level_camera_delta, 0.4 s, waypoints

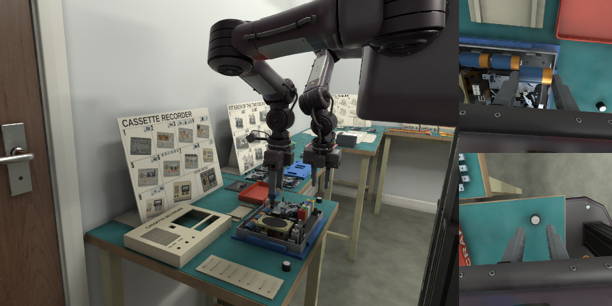R 313 332 964, 9 98 15, 87 0 -49, 30. L 149 317 872, 0 100 0, 49 0 87, 47. Base. Camera 1183, 1 24 97, 100 -3 0

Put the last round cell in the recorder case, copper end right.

R500500499 L500520501501500500490 B500500500
